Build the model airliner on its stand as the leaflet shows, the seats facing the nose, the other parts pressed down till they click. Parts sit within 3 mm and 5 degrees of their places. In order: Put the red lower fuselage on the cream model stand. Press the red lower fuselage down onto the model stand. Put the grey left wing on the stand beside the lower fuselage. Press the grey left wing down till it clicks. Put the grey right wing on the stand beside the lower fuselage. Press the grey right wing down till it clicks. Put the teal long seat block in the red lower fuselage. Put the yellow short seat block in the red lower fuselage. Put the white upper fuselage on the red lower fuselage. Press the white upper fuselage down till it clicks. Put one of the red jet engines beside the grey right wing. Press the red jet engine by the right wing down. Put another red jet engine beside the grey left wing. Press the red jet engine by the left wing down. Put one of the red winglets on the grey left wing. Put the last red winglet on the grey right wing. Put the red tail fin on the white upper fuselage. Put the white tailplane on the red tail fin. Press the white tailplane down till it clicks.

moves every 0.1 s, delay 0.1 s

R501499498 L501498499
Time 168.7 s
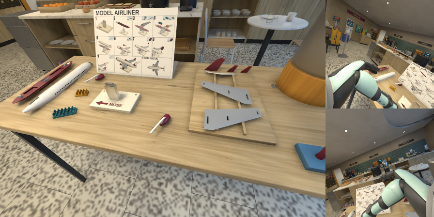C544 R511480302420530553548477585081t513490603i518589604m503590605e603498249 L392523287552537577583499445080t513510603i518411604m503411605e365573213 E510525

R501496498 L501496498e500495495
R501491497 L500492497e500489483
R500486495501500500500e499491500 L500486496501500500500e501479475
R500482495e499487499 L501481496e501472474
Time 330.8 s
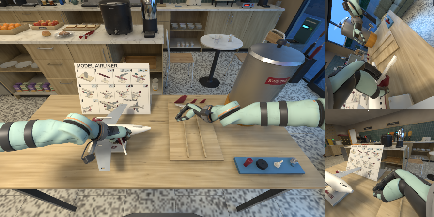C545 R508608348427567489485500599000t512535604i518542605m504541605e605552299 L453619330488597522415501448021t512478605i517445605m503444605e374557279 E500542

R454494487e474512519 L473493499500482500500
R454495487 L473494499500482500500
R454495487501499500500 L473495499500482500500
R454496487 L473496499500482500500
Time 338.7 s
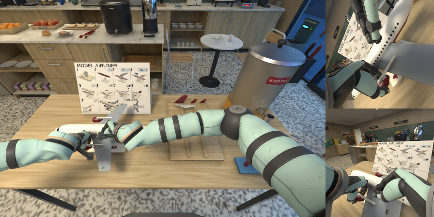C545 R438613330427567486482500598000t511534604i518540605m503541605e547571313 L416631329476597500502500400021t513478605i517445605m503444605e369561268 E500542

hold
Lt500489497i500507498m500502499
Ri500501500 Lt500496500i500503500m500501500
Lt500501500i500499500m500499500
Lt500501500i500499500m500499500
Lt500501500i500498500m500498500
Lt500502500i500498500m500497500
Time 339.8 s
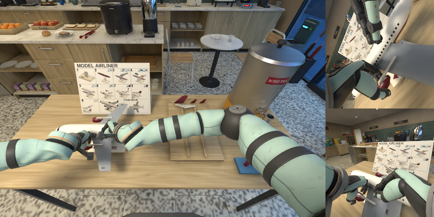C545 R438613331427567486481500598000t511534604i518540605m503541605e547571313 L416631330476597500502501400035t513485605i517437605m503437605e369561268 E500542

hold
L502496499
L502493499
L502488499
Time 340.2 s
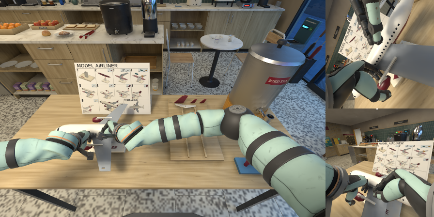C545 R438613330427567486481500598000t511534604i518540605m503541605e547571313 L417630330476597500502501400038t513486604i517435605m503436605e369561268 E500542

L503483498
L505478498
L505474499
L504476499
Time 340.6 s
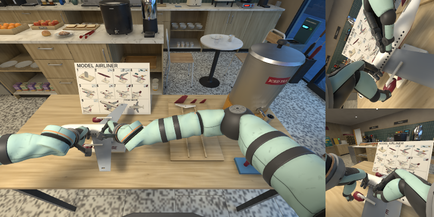C545 R438613330427567486481500598000t511534604i518540605m503541605e547571313 L418621330476597500502501400038t513486604i517435605m503436605e369555268 E500542

L504481499
L503488500
hold
L501498499
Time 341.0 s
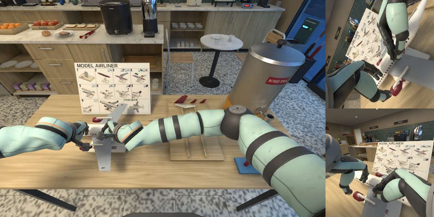C545 R438613331427567486481500598000t511534604i518540605m503541605e547571313 L419616330476597500502501400038t513486604i517435605m503436605e369553268 E500542

hold
L501497500
L501487511
Rt501502499 L501478523
L501481532
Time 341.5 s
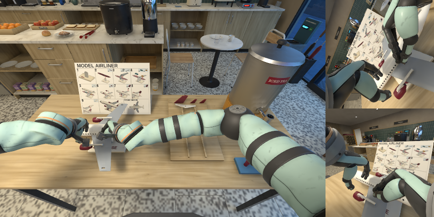C545 R438613331427567486481500598000t511534604i518540605m503541605e547571313 L419612335476597500502500400038t513486604i517435605m503436605e370552271 E500542

L501488534500500500500
L501493521
hold
hold
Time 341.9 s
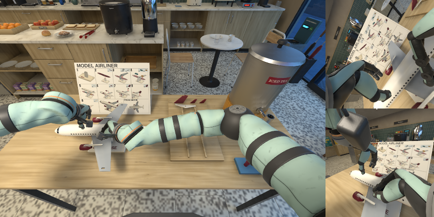C545 R438613330427567486482500598000t512533604i518540605m503541605e547571313 L418609344476597499502500400038t513486604i517435605m503436605e372553275 E500542

hold
hold
hold
B501497500
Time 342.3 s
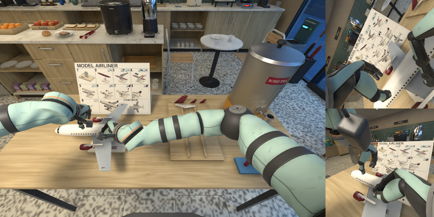C545 R438613330427567486481500598000t512533604i518540605m503541605e547571313 L418609345476597500502500400038t513486604i517435605m503436605e372553275 E500542

B503487500
R503498499 B506475500
B509463500
B512453500
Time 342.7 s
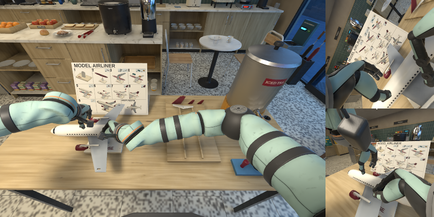C545 R439613331428568486482500598000t512533604i518540605m503541605e549571313 L420609345477597500502500400038t513486604i517435605m503436605e373553276 E500542

B514445500
B514442500
B514443500
Ri500502500 B513446500
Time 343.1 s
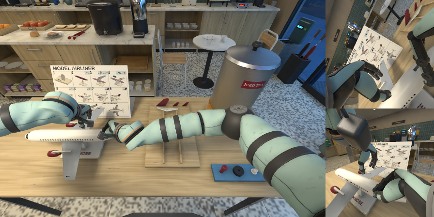C545 R438613330427567486481500598000t512533604i518540605m503541605e543571312 L418608344476597500502500400038t513486604i517435605m503436605e368553274 E500542

B512452500
B510461500
B507473500
Rt500502499 B503486500
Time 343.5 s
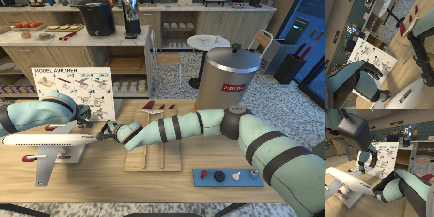C545 R437613330427567486481500598000t512533604i518540605m503541605e543571312 L418608344475597500502500400038t513486604i517435605m503436605e368552274 E500542

hold
hold
hold
L502499500
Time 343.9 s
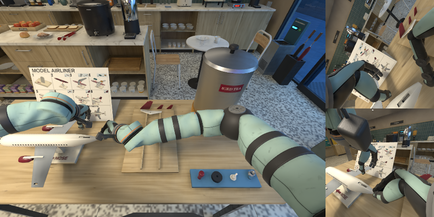C545 R438613330427567486481500598000t511533603i518540605m503541605e547571313 L418609344476597500502500400038t513486604i517435605m503436605e372552275 E500542

hold
Rt501503499
hold
hold
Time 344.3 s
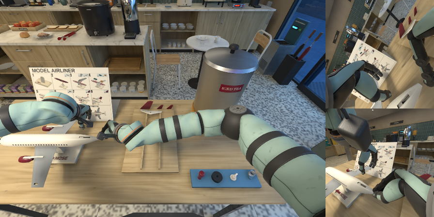C545 R438613330427567486481500598000t511534603i518540605m503541605e546571313 L418609344476597500502500400038t513486604i517435605m503436605e371553275 E500542

hold
R501498499
L502497499
Re500502503 Le500503501
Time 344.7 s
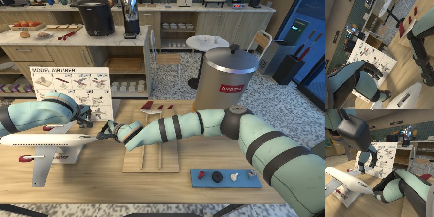C545 R438613330427567486481500598000t511534603i518540605m503541605e547571313 L419609345476597500502500400038t513486604i517435605m503436605e372553275 E500542

R501498499e500504505 Le499505501
R501497499e500506506 Le499506501
Re500505506 L500496500e499505501
Re500506507 Le499507501
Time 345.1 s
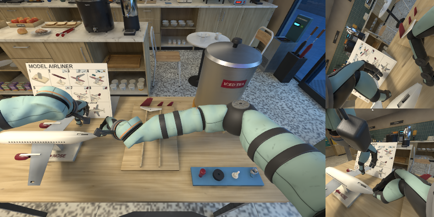C546 R438608329427567486482500598000t511534603i518540605m503541605e547567313 L419604343476597500502500400038t513486604i517435605m503436605e371549273 E500542

Re500507507 Le499508501
R501497499e500508508 Le499508501
Re499508509 Le499509501
Re499510509 Le499511501
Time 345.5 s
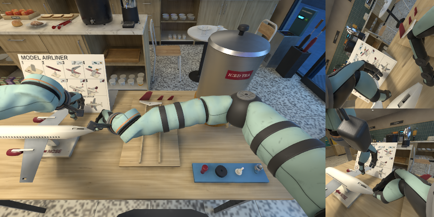C547 R438599325427567486482500598000t511534603i518541605m503541605e548562313 L418595339476597500502500400038t513486604i517435605m503436605e371544270 E500542

Ri500501500e499509509 L501497499e499510501
Re499509509 Le499510501
Re499509509 Le499511502
R501498498e499509509 Le499512502
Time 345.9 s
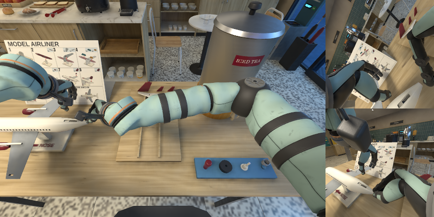C550 R438587319427567486482500598000t511534603i518540605m503541605e548555312 L419583333476597500502500400038t513486604i517435605m503436605e370537264 E500542

Re499510509 Le500512502
R501499499e499509508 Le500511502
Re498507506 L501499499e500510502
Re499506505 Le500509502
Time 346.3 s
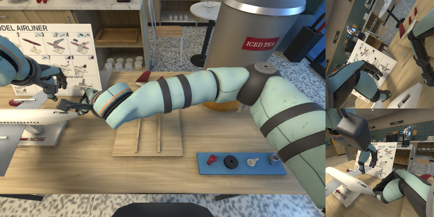C552 R438578314427567486482500598000t511534603i518540605m503541605e547549310 L419573328476597500502500400038t513486604i517435605m503436605e370532259 E500542

Ri501501500e499506504 Le500508502
R501500499e499505503 Le500507503
Re499504502 L501500499
R501499499
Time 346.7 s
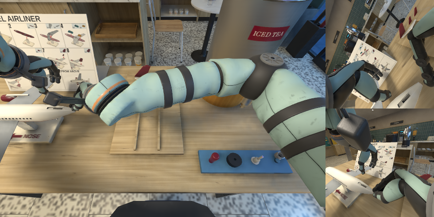C553 R438574312427567486482500598000t511534603i519540605m503541605e547547309 L419569326476597500502500400038t513486604i517435605m503436605e370530258 E500542

L501499499
hold
hold
hold
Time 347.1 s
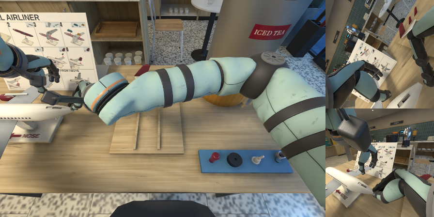C554 R438573312427567486482500598000t511534603i519540605m503541605e547547309 L419569326476597500502500400038t513486604i517435605m503436605e370530257 E500542

E502500
E519500
E549500
Ri500501500 E580500
E599500
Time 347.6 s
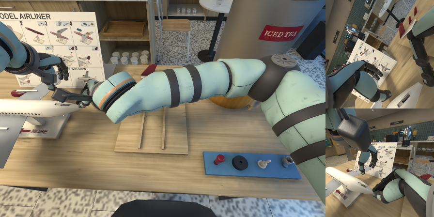C553 R447573318426567495493500600000t511534603i519540605m503541605e555547303 L430569334476597503490500400038t513486604i517435605m503436605e373530272 E507542

E599500
E578500
hold
L501498498
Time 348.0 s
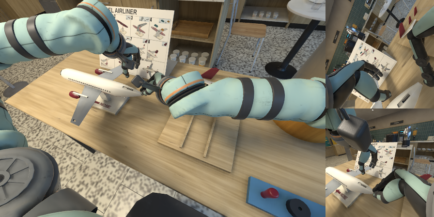C552 R480574330429567521529500596000t511534603i519540605m503541605e576547278 L470569352479597511456500410038t513486604i517435605m503436605e395530314 E528542

hold
hold
hold
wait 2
R507492496 L506491499499500498500t500495500i500505500m500504500
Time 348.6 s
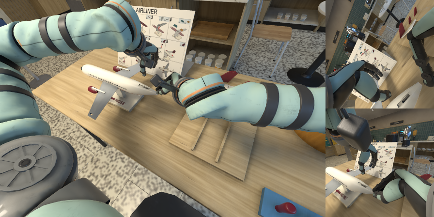C551 R487574331431567526536500593000t511534603i519540605m503541605e579547272 L478569353479597512450500414038t513486604i517435605m503436605e401531321 E532542

R515485493 L515485501498500496500
R524480490 L527486502497500494500t500495500i500506500m500505500
R531478488 L537490503496500493500t500496500i500505500m500505500
R537477486 L545495504495500492500t500497500
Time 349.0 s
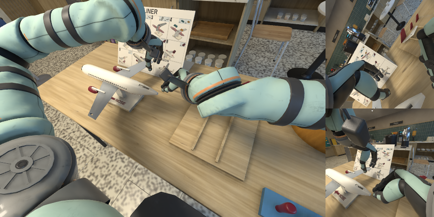C551 R493568329431567527536500593000t511534603i519540605m503541605e585544269 L485565354485598509450500414029t513482604i517440605m503440605e406532325 E532542

R541476485e535483473 L550499504496500492500t500501500i500501500m501500500
R543476484e535482468 L551502504496500492500t501490498i500507498m500503499
R544476483 L551504504496500491500t500499500i501500500m500501500
R544477482 L550505504496500491500t500494499i500504499m500502500
